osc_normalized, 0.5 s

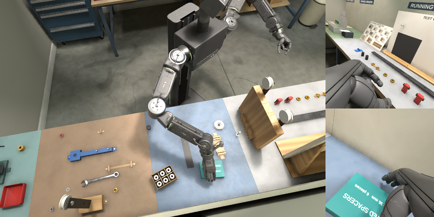R 600 -420 44, 10 14 -99, 80 -60 0, 81, tips 12 -19 98, 17 97 101, 3 99 100, -11 99 97, -24 96 80. L 401 404 193, 47 -67 -58, -82 -57 0, 15, tips 13 -20 104, 13 -59 105, 5 -36 62, -8 -34 55, -18 -33 50. Base. Camera 610 -709 1098, -39 27 -88, 64 77 -5

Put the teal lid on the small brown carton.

[0.010, 0.016, -0.127, 0.000, 0.000, 0.000, -1.00, 0.000, 0.000, 0.000, 0.000, 0.000, 0.000, 0.000, 0.000, 0.000, 0.000, 0.000, 0.000, 0.000, 0.000, 0.000, 0.000, 0.000, 0.000, 0.000, 0.000, 0.000, 0.63, 0.000, 0.000, 0.000, 0.000, 0.000, 0.000, 0.000, 0.000, 0.000, 0.000, 0.000, 0.000, 0.000, 0.000, 0.000, 0.000, 0.000, 0.000]
